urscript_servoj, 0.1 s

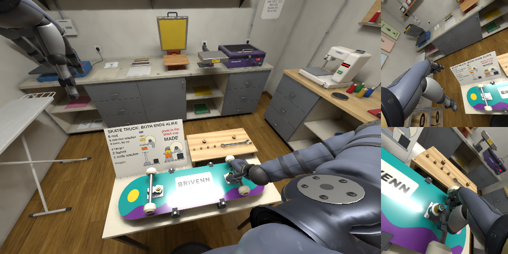R joints 47 85 -108 124 -9 -50 112, 320 -389 957, 0 0 -100, 96 -30 0, 15, tips 17 26 106, 17 68 108, 6 43 74, -10 40 66, -21 39 60. L joints 129 26 -83 101 93 -97 74, 467 48 1504, 0 0 -100, -100 0 0, 96, tips 15 12 123, 21 -106 124, 4 -106 125, -13 -107 122, -28 -104 102. Torso joints 914. Base. Camera 122 -38 1629, 64 -33 -70, -46 -89 0
servoj([0.8118, 1.4822, -1.8887, 2.1710, -0.1589, -0.8776, 1.9634]) # right
rq_move(215) # right
set_thumb([0.017, 0.026, 0.106]) # right
set_index([0.017, 0.068, 0.108]) # right
set_middle([0.006, 0.043, 0.074]) # right
set_ring([-0.010, 0.040, 0.066]) # right
set_little([-0.021, 0.039, 0.060]) # right
servoj([2.2437, 0.4622, -1.4492, 1.7557, 1.6208, -1.6976, 1.3001]) # left
rq_move(0) # left
set_thumb([0.015, 0.012, 0.123]) # left
set_index([0.021, -0.106, 0.124]) # left
set_middle([0.004, -0.106, 0.125]) # left
set_ring([-0.013, -0.107, 0.122]) # left
set_little([-0.028, -0.104, 0.102]) # left
set_torso([0.914])
set_base([0.000, 0.000, 0.0000])

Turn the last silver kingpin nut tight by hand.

servoj([0.8683, 1.4293, -1.9062, 2.1681, -0.0971, -0.9200, 1.9312]) # right
rq_move(217) # right
set_thumb([0.018, 0.026, 0.106]) # right
set_ring([-0.010, 0.040, 0.065]) # right
set_little([-0.021, 0.039, 0.059]) # right
servoj([2.2415, 0.4678, -1.4499, 1.7539, 1.6194, -1.6959, 1.2932]) # left
set_base([0.000, 0.000, -0.0012])
